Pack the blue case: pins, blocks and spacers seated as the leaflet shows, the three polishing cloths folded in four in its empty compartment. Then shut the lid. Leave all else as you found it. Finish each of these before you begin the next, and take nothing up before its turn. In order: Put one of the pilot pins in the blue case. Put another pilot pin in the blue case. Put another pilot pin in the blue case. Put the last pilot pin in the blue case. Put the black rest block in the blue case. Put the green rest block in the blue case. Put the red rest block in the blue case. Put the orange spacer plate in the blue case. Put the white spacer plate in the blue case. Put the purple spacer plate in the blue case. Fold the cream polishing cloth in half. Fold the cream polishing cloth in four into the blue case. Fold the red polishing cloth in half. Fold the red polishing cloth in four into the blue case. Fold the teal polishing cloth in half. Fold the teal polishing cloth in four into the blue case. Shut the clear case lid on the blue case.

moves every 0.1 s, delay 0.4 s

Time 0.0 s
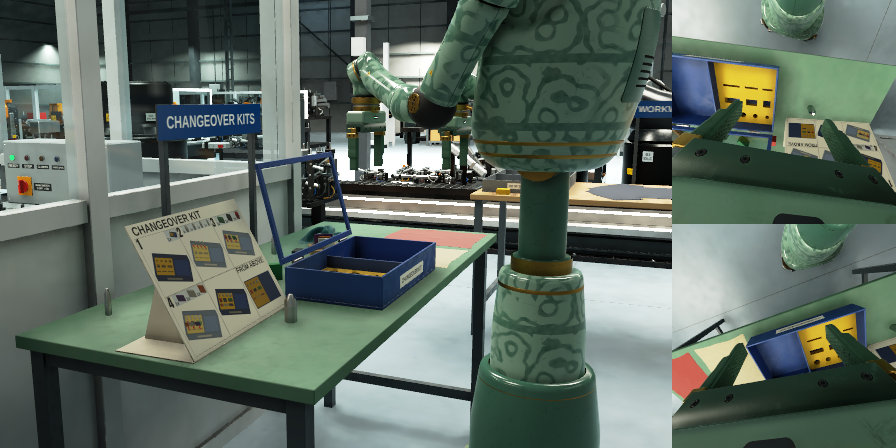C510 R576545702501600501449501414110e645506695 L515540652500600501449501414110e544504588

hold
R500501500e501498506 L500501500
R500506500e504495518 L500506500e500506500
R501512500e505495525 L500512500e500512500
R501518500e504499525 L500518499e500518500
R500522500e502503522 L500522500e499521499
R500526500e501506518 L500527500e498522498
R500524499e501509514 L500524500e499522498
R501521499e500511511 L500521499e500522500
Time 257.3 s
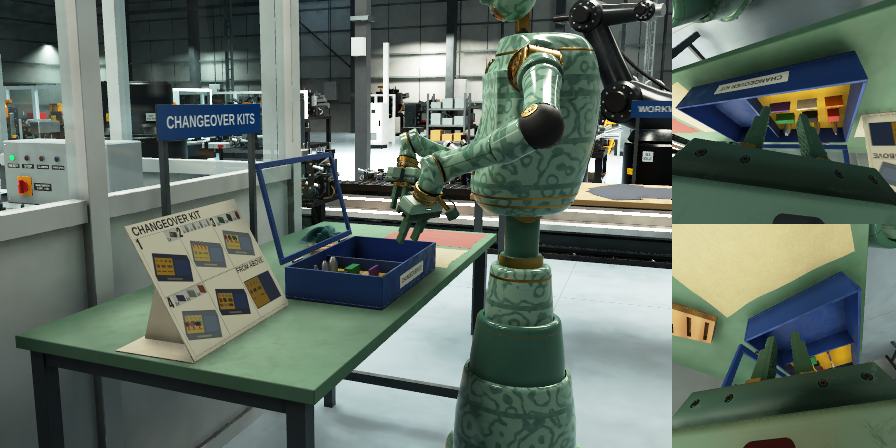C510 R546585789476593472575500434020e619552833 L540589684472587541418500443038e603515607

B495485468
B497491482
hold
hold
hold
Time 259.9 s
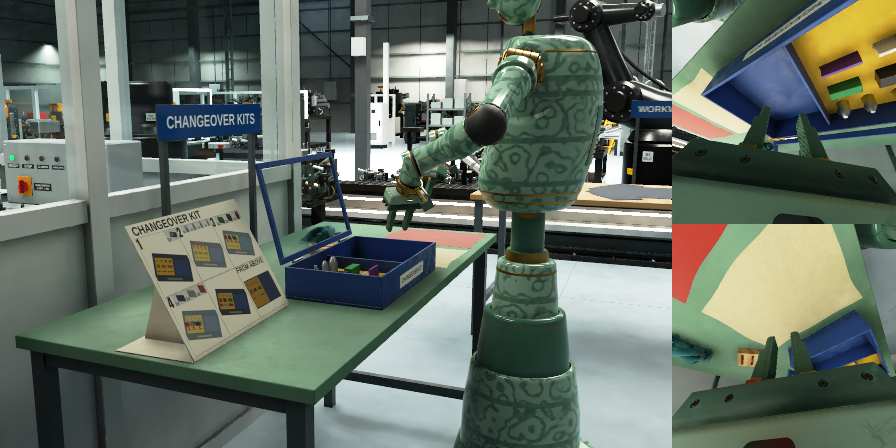C510 R568585821469593478558500419020e642527876 L538589720482587547407500463038e580515635

Le489487502
Le490489502
Le490489502
Le490489502
Le491489502
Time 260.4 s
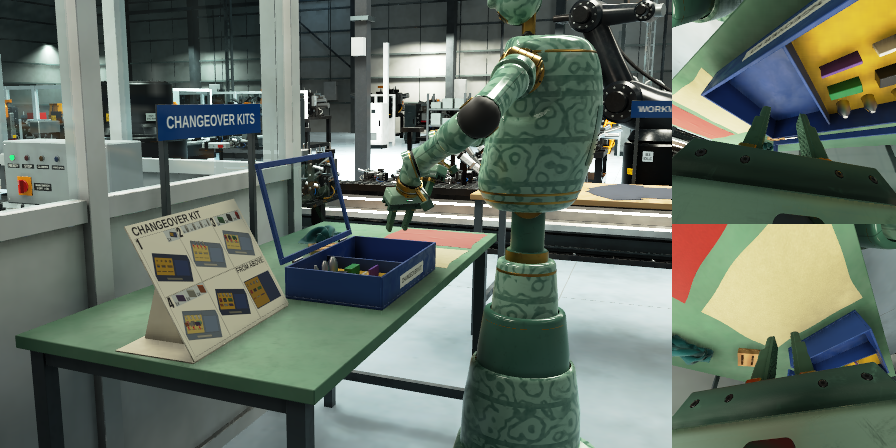C510 R568585821469593478558500419020e642527876 L538589720482587547407500463038e576510635

hold
hold
hold
hold
R500500502500498499530 L501499506499501500513
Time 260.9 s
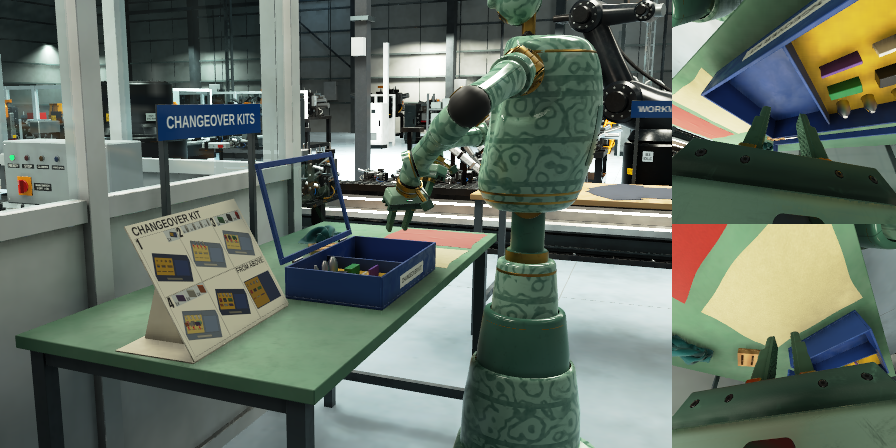C510 R568585821469593478558500419020e642527876 L538589720482587547407500464038e571504636

R501501505501497499500 L502498512498503499500
R502503508501496499500 L502498520498506499500
R502504510501495498500 L503498526497508499500
R502504512502493497500 L505498534495510499500
R502505514503491497500 L505497539495512499500
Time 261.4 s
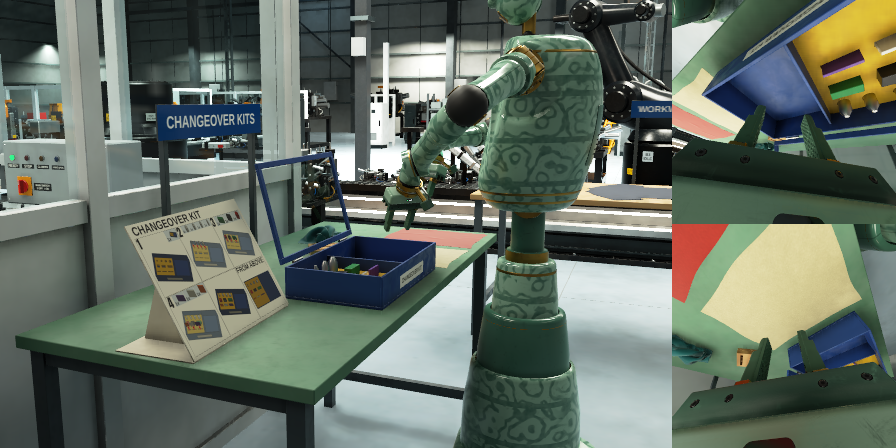C510 R568585821471593478560500420050e642527876 L538589722483587546406500465051e570504637

R502506514503491497500 L505497541495512499500e472510537
R502507514503491498500 L505497542494512499500
R502507513503490498500 L506497542494513500500
R502508513503491497500 L506498541494513500500
R501509512503491497500 L505499541494513500500
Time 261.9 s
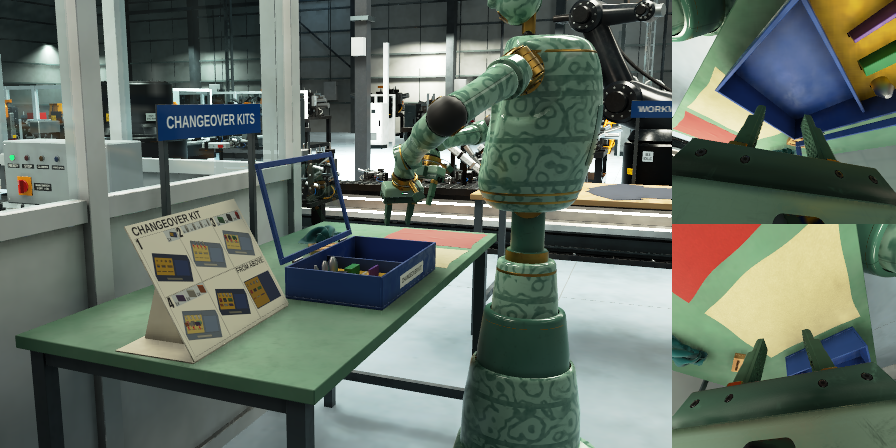C510 R569587827477595478568500427050e641525878 L540588736491590543402500479051e561510648

R501510511503491498500 L504499541494513500500
R500511509503491498500 L504500541494514501500
R500513508503491498500 L504502541494514501500
R499517507503491498500 L504507540494515501500
R499521506503492499500 L503513537495515502500
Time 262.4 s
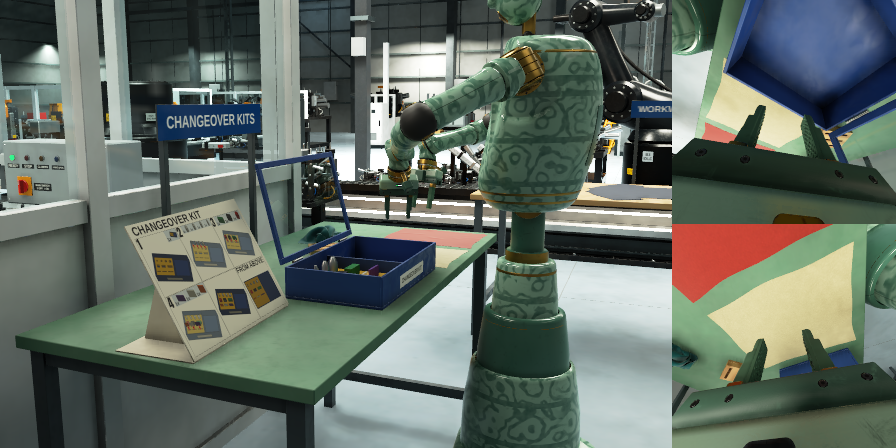C510 R570592834486597480581500441050e640524878 L543587761502595532400500506051e547514671

R499523505503494499500 L502522530496512502500
R500523503502496499500 L502531523497509502500
R500523501501497500500 L501538515498507501500
R500523501501498501500 L500540508499505501500
R500520501501499500500 L500536504
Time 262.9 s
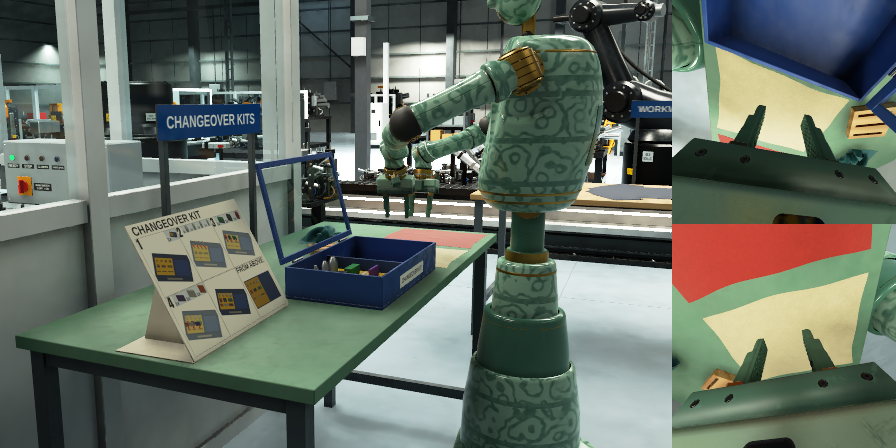C510 R569602838492598483589499455050e637526876 L545591782507598520405500532051e543516699

R501516500 L500531501500501501500
R501512499 L500523499
R500509500 L500516499
L500508499
L500503499
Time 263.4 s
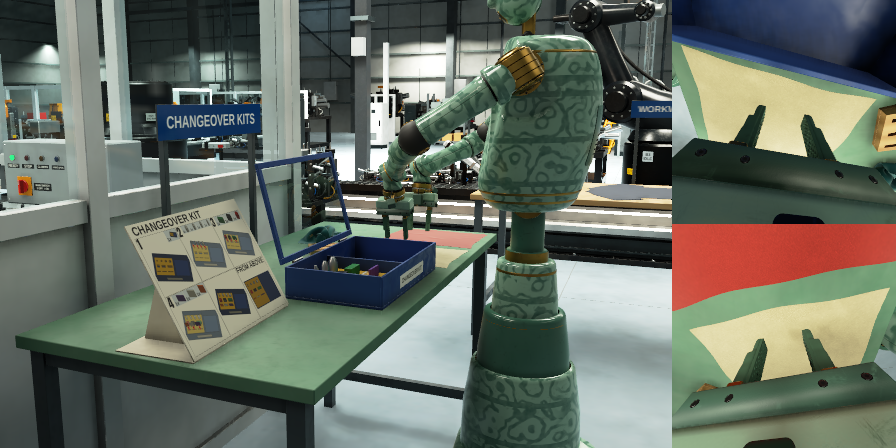C510 R569613839494599484591499459050e635532872 L545610789508598516409501541051e550526713

hold
hold
R501502500 L500502500
R501506500 L500507499
R502510499 L501510499
R502511499 L501511499
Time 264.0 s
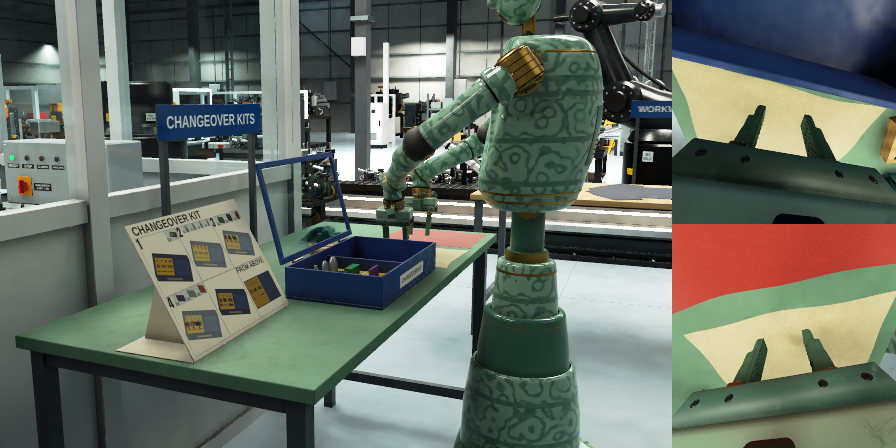C510 R569617839494599484591499458050e635533870 L545616788507598516409500541051e554530716

R501511500 L501511500
R501510501 L500509500
R501507500 L500507500
R500504499 L500505499
R500502499 L501503499
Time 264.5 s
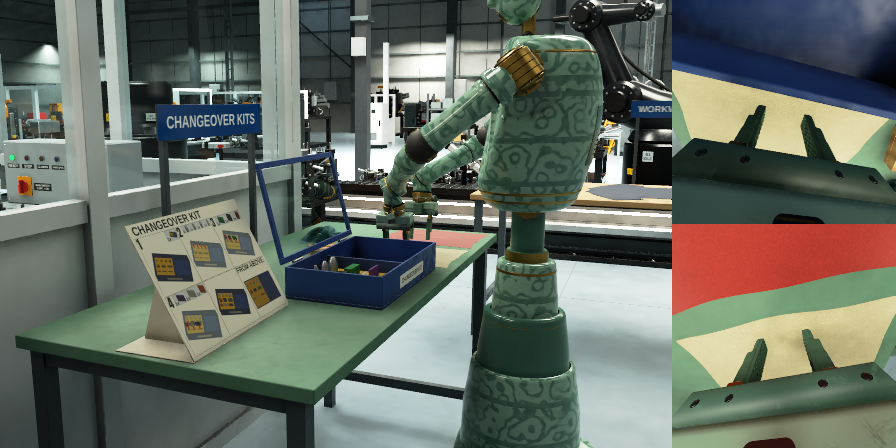C510 R570621839494599484591499458050e634535869 L545621788508598516409500541051e556532717

R500502500 L500502500
R501502500 L500502500
R500502500 L500502500
R500502500 L500502500
R500502500 L500502500
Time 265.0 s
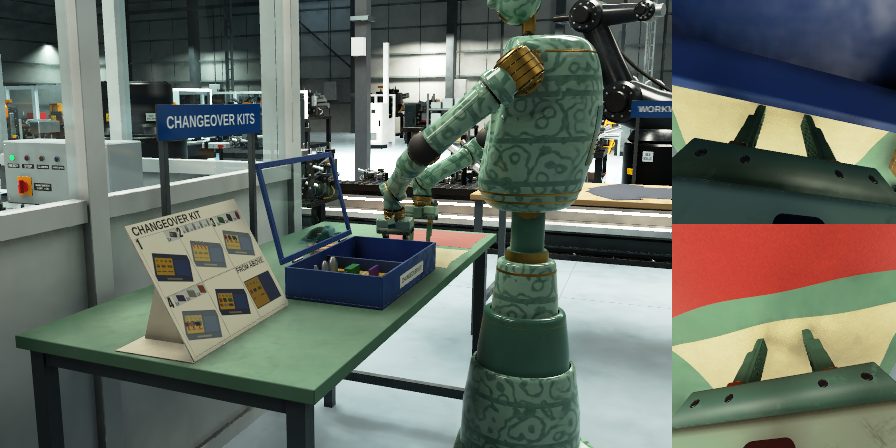C510 R570624839494599484591499458050e634536867 L545624788508598516409500541051e558533719

R501502500 L501502500
R500502500 L501503500
R500502500 L500503499
R500502500 L500502499
R501502499 L500502500
